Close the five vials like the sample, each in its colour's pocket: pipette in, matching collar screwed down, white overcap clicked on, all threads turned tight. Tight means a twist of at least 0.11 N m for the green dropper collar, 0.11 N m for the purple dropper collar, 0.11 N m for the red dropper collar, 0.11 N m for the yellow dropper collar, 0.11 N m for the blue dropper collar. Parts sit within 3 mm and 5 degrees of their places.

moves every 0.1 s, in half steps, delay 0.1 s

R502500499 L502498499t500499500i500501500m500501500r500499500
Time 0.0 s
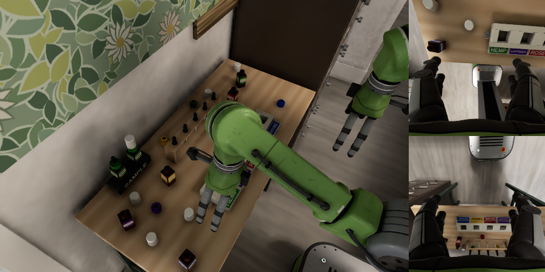C551 R599637368500600500450500413126t518426647i518574647m482574647r482426647e667603343 L514649325500600500550500587126t518574647i518426647m482426647r482574647e577602284

R490506506500492500500t500506500i500494500m500494500r500506500 L508504490500486500500t500494500i500506500m500506500r500494500
R474518518500480500500t500512500i500489500m500489500r500511500 L516510476500464500500t500488500i500512500m500512500r500488500
R458532532500464500500i500489500m500489500r500511500 L524518453500436500500t500488500i500512500m500512500r500488500
R449542547501450502500t500509499i500489499m500489499r500511499 L531524430500408500500t500491500i500511500m500511500r500489500
R450546560501440502500t500506500i500489500m500489500r500511500 L531526414500396500500t500494500i500511500m500511500r500489500
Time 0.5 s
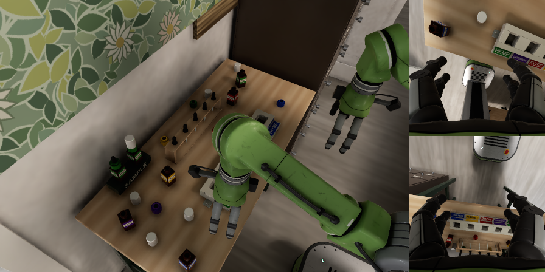C551 R592643373501600500468500405109t518438647i518563647m482563647r482437647e661605345 L517652319500600500517500598108t518562647i518438647m482438647r482562647e580605280

R461546572501432502500t500505500i500489500m500489500r500511500 L527522409500398500500t500495500i500511500m500511500r500489500
R483542580501430502500t500506500i500488500m500488500r500512500 L521516406499402498500t500495500i500511500m500511500r500489500
R504538586501428502500t500507500i500496500m500496500r500504500 L517512404499408498500t500494500i500504500m500504500r500496500
R523530586501430502500t500508500i500496500m500496500r500504500 L512510402499414498500t500492500i500504500m500504500r500496500
R541522585502434503500t500508500i500497500m500497500r500503500 L507508403497418499500t500492500i500503500m500503500r500497500
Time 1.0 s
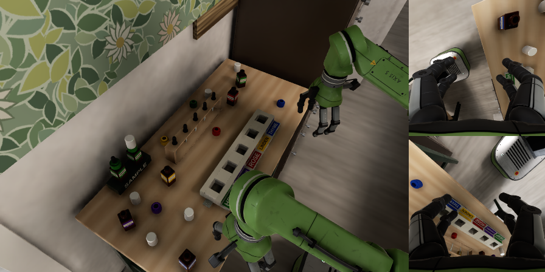C551 R587654394501600499529499404085t518447647i518549647m482549647r482451647e650608353 L523657294499600501433499574086t518553647i518451647m482451647r482549647e591615268

R555514581502440503500t500503500i500487499m500487499r500513499 L503504412497430499500t500496500i500513499m500513499r500487499
R563508574501446502500t500498500i500498500m500498500r500502500 L502500429499446498500t500502500i500502500m500502500r500498500
R559504565502456499500t500499500i500499500m500499500r500501500e507496508 L501500455499466498500t500501500i500501500m500501500r500499500e503494489
R551504551502466499500t500502500i500505500m500505500r500495500 L500500481t500498499i500495500m500495500r500505500
R536502532502478499500 L500500496498498501500t500497500
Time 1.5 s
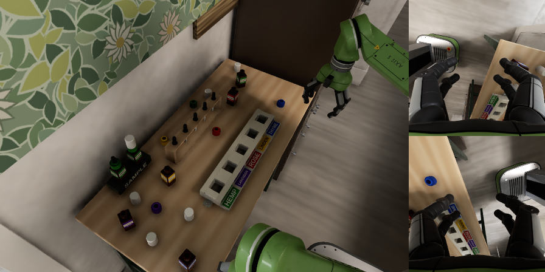C551 R600657413500600499571499429077t518451647i518544647m482544647r482456647e652606357 L523657276500600501406500533077t518549647i518456647m482456647r482544647e596617262

R518500515 L499498498498500501500
R507498503 L502498499t500499500
Re502492496
hold
hold
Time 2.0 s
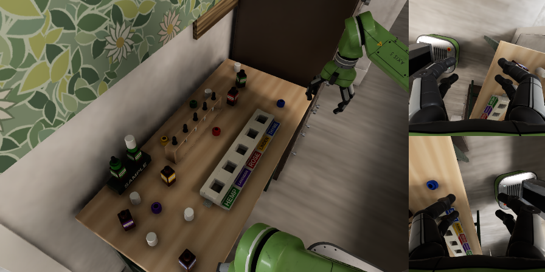C551 R604658416500600500575500434076t518454647i518546646m482546646r482454646e653606358 L523657276500600500405500533076t518546647i518454646m482454646r482546646e596617262

hold
hold
hold
R503498498 L503498498
hold
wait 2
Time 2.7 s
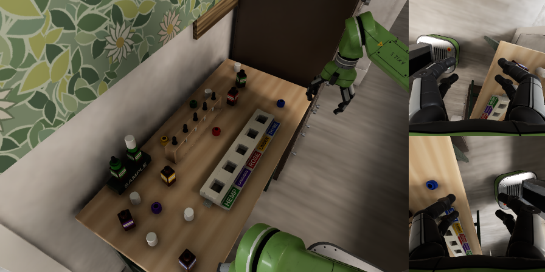C551 R604657416500600500575500434076t518454647i518546646m482546646r482454646e653605358 L523657276500600500405500533076t518546646i518454646m482454646r482546646e596617262

B501500500
B506499499
B515497498
B525495497
B535494496
B543493495
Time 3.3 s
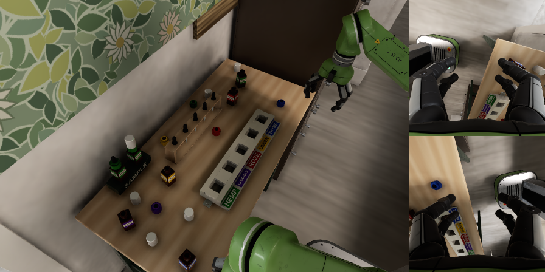C551 R601657419500600500575500434076t518454647i518546646m482546646r482454646e649605362 L520657279500600500406500533076t518546646i518454646m482454646r482546646e591617266

B549491494
B553490493
B554490493
B554491493
B552491494
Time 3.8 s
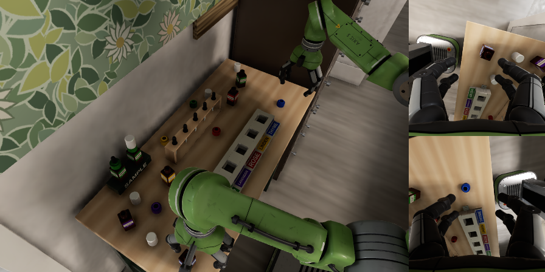C551 R583658439501600500573499432076t518454647i518546646m482546646r482454646e631605379 L498657301500600500406500535076t518546646i518454646m482454646r482546646e570617285

B548491494
B542492495
B535494496
B526496497
B516497498
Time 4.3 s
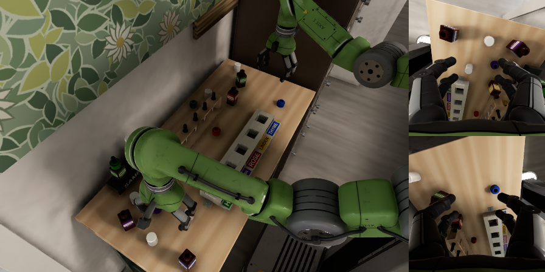C551 R567658457501600500572499431076t518454647i518546646m482546646r482454646e614605395 L479658320500600499407500537076t518546646i518454646m482454646r482546646e552617302

hold
hold
hold
hold
hold
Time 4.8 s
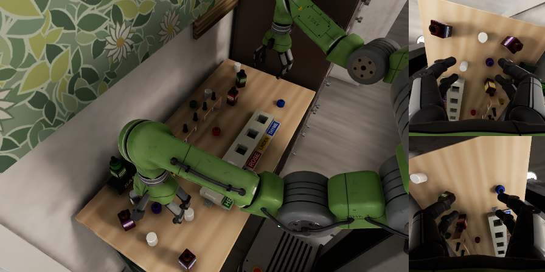C551 R565657459500600500572500430076t518454647i518546646m482546646r482454646e611605398 L477657323500600500407500537076t518546646i518454646m482454646r482546646e549617305

hold
hold
hold
hold
hold
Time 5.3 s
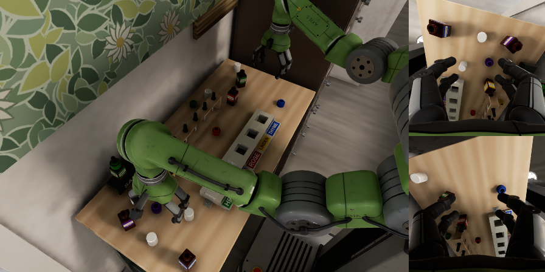C551 R564658459501600500572499431076t518454647i518546646m482546646r482454646e611605399 L476657323500600500407500538076t518546646i518454646m482454646r482546646e549617305

R502496499
R500488500e498488501 L500488500e498488501
R500476500e498474501 L500474500e498474501
R502466499e500466500 L500466500e498466501
R503470498e500472500 L503472498e500472500
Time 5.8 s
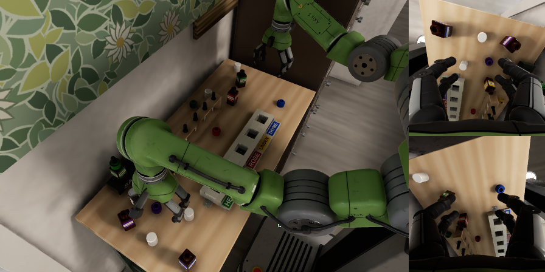C551 R565655459500600500572500430076t518454647i518546646m482546646r482454646e611603399 L477654323500600500407500538076t518546646i518454646m482454646r482546646e548614305

Re498484501 L503482498
R502496499
hold
hold
hold
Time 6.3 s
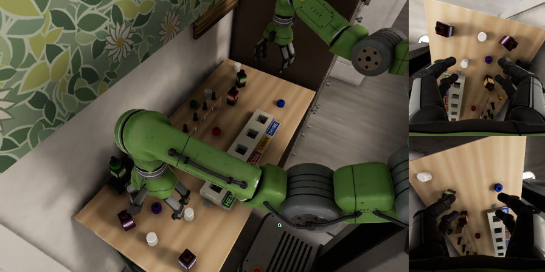C551 R565651459500600500572500430076t518454647i518546646m482546646r482454646e611599399 L477651323500600500407500537076t518546646i518454646m482454646r482546646e549610305

L486508500500498500500t500498500i500502500m500502500r500498500
L469518501t500492500i500508500m500508500r500492500
L446530502500496500500t500488500i500512500m500512500r500488500
L427540503501492502500t500488500i500512500m500512500r500488500
L417544502501492502500t500488500i500512500m500512500r500488500
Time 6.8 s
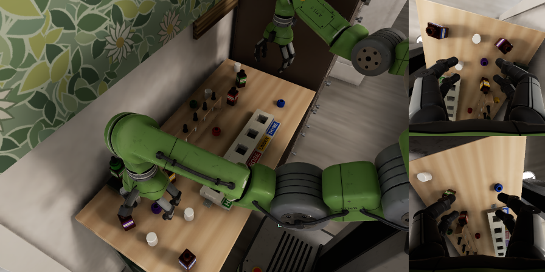C551 R565651459500600500572500430076t518454647i518546646m482546646r482454646e611599398 L470655324500600499407501536063t518539647i518460646m482460646r482540646e542611307

L420544503501492502500t500496500i500504500m500504500r500496500
L435534503t500492499i500512498m500512498r500488498
L455522501499496503500t500498500i500502500m500502500r500498500
L478510500t500496500i500504500m500504500r500496500
L494504499t500492498i500510498m500510498r500490498
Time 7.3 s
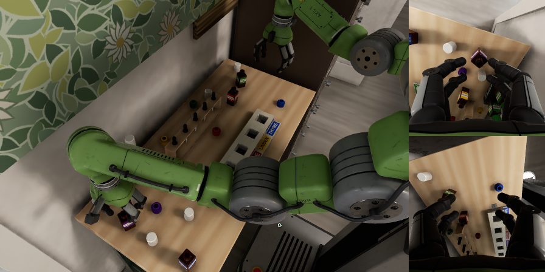C551 R564651459501600500572500430076t518454647i518546646m482546646r482454646e611599398 L451665324501600500405501530037t518527646i518474646m482474646r482526646e526610309

L502500499501500502500t500483495i500524492m500524492r500476492
Lt500498500i500502500m500502500r500498500
Lt500506502i500493502m500493502r500507502
Lr500513505
Li500493502m500493502r500507502
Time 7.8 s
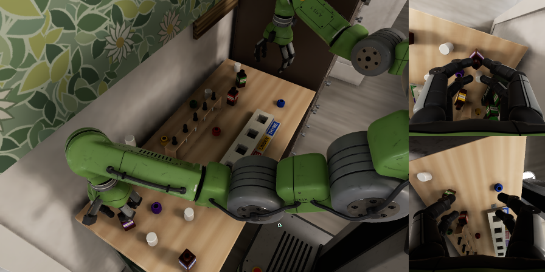C551 R565651459500600500572500430076t518454647i518546646m482546646r482454646e611599398 L450666324500600500405500530022t518520645i518482644m482482644r482518644e526610309

Lt500503501i500495501m500495501r500504501
Lt500503500i500496501m500496501r500504500
Lt500503500
Li500498500m500498500
hold
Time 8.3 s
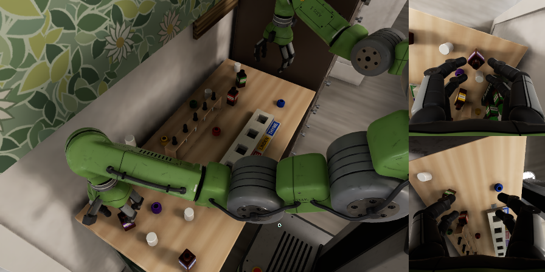C551 R565651459500600500572500430076t518454647i518546646m482546646r482454646e611599398 L450666324500600500405500530039t518528647i518473647m482473647r482527647e526610309

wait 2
L503512501500496500500
L504528499500492500500
L504536499500492500500
L503538498
L502536499
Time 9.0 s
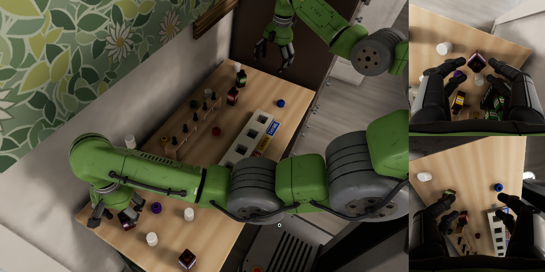C551 R565651459500600500572500430076t518454647i518546646m482546646r482454646e611599398 L450671325500600500403500526040t518528647i518472647m482472647r482528647e526611309

L502532499
L502518499501500502500
hold
hold
hold
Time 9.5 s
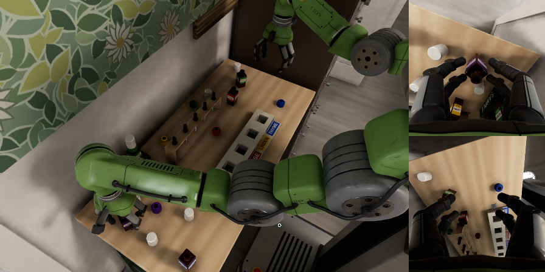C551 R565651459500600500572500430076t518454647i518546646m482546646r482454646e611599398 L450677324500600500403500525040t518528647i518472647m482472647r482528647e526613309

Lt500497500i500503500m500503500r500497500
Lt500492500i500508500m500508500r500492500
Lt500488500i500512500m500512500r500488500
L503498501t500488500i500512500m500512500r500488500
Lt500489500i500512500m500512500r500489500
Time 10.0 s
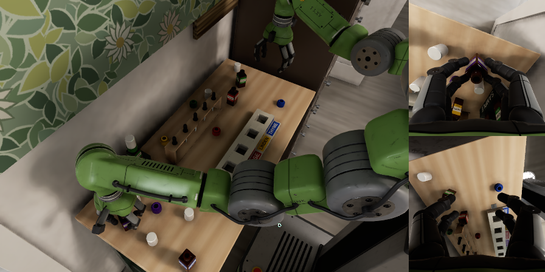C551 R565651459500600500572500430076t518454647i518546646m482546646r482454646e611599398 L450677324500600500403500526023t518519647i518480647m482480647r482520647e526613309

Lt500496499i500506498m500506498r500494498
L502498499t500493496i500512495m500511495r500489495
Lt500492495i500513493m500512494r500488494
L503494501i500512495
L509478503500498500500t500493497i500511496m500510496r500490496
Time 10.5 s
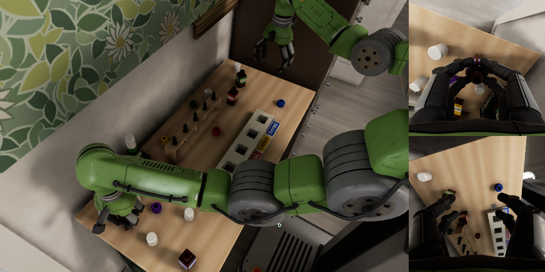C551 R565651459500600500572500430076t518454647i518546646m482546646r482454646e611599398 L451677324500600500403500526009t519513645i518487645m482488645r482512645e526613309

L522462512500496500500
L553458529500490500500
L583460548500484500500t500492497i500512495m500510496r500489496
L601470558500482500500t500491497i500514494m500512495r500487495
L604480563499482498500t500489496i500516493m500514494r500485494
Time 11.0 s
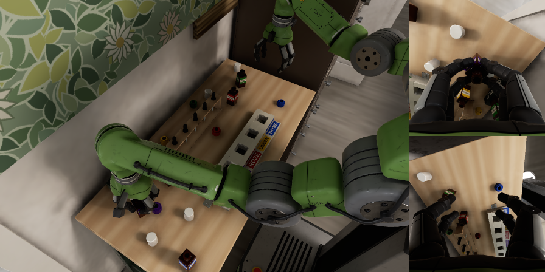C551 R564651459501600500572500430076t518454647i518546646m482546646r482454646e611599398 L463668332499600500401499517009t519512645i518487646m482488645r482512645e535615310

L606490562499480498500m500515493r500484493
L604494563501480497500i500517492r500485493
L604496563501480497500
L606498562502480499500
L606498562502480499500m500515494
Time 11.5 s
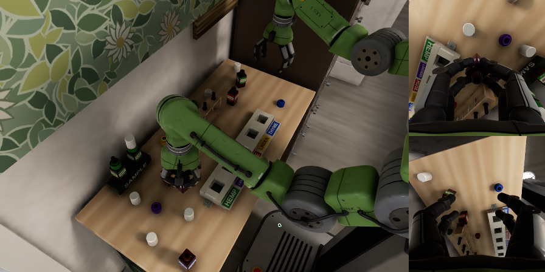C551 R565651459501600500572500430076t518454647i518546646m482546646r482454646e611599399 L491666349499600500400499499008t519512645i518488645m482488645r482511645e554619309

L606498562501480497500
L605500560501480497500
L601504558501482497500
L582506547502486499500
L558506533502488499500
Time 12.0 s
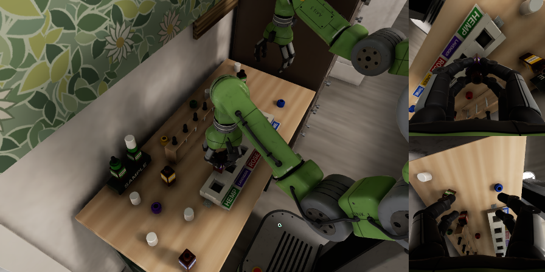C551 R565651459500600500572500430076t518454647i518546646m482546646r482454646e611599399 L517666365499600500402499482008t519512645i518488645m482489645r482511645e564622306

L534506518
hold
hold
hold
hold
